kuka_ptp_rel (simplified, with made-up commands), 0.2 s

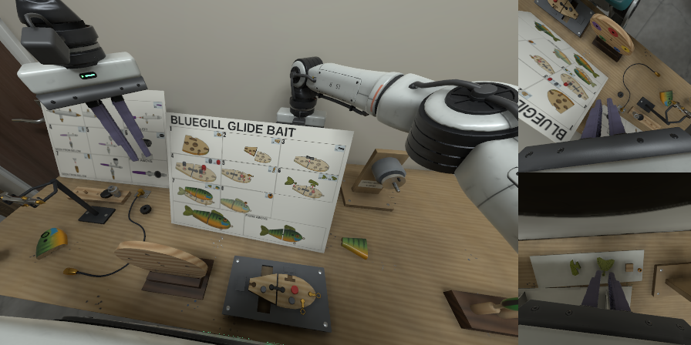R joints 98 -3 -110 34 -68 91 -133, 589 -59 71, -9 -5 -99, -21 -98 6, 18. L joints 140 57 -120 107 118 -96 -91, 401 295 227, 0 0 -100, -70 72 0, 13. Torso joints 388. Base. Head 7 46. Camera 150 10 458, 69 8 -72, 12 -99 0

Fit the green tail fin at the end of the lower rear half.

R: PTP_REL {A1 -0.12, A2 -0.12, A3 -0.02, A4 -0.25, A5 -0.03, A6 -0.03, A7 -0.11}
